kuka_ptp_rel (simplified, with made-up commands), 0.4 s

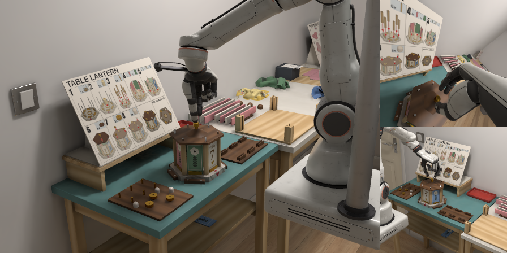R joints -18 1 121 -66 69 81, 545 12 218, 0 -5 -100, 54 -84 4, 34, tips 21 39 176, 34 94 178, 9 94 178, -14 57 93, -30 55 84. Torso joints 530. Base. Camera -338 1160 720, 58 -73 -35, -79 -61 -3

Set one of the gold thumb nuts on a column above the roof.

GRIP(94.3)
SET_thumb({thumb_x 0.5, thumb_y -49.7, thumb_z -1.3})
SET_index({index_x -8.6, index_y 49.7, index_z -2.8})
SET_middle({middle_x -0.6, middle_y -30.5, middle_z -65.9})
